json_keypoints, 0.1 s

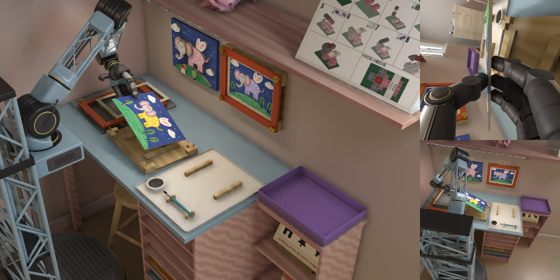R 546 105 185, -8 -94 -34, -11 35 -93, 0, tips 0 -13 175, 30 7 178, 0 9 177, -30 10 178. Base. Camera -567 -1776 1482, 52 63 -58, 77 -64 0
{"arm": {"points": [556.1, 217.7, 225.9, 547.0, 101.7, 194.7, 544.8, 108.6, 176.1], "thumb": [0.0, -13.1, 175.2], "index": [30.3, 7.3, 177.7], "middle": [0.0, 8.9, 177.1], "ring": [-30.3, 9.9, 177.5]}, "base": [0.0, 0.0, 0.000]}

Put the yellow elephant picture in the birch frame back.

{"arm": {"points": [556.1, 217.7, 216.0, 547.1, 101.9, 184.5, 544.9, 108.8, 165.9], "thumb": [0.0, 3.9, 167.0], "index": [30.3, -2.6, 173.3], "middle": [0.0, 1.0, 173.7], "ring": [-30.3, 0.3, 173.6]}, "base": [-0.1, 0.0, 0.000]}
